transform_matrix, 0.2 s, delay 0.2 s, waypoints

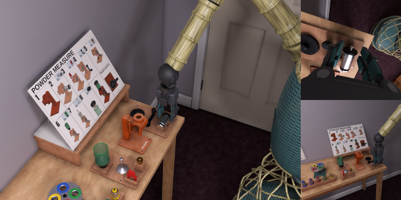R 642 -1 47, -1 0 -100, -98 20 1, 52. Base. Camera 414 1183 1320, 18 -69 -70, -97 -25 0
matrix: -0.196 -0.981 -0.008 0.642 -0.981 0.196 0.002 -0.001 -0.001 0.008 -1.000 0.047; gripper: 0.052
base: 0.000 0.000 0.000

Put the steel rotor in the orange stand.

matrix: -0.196 -0.981 -0.005 0.643 -0.981 0.195 0.004 -0.001 -0.003 0.005 -1.000 0.035; gripper: 0.051
base: 0.000 0.000 0.001
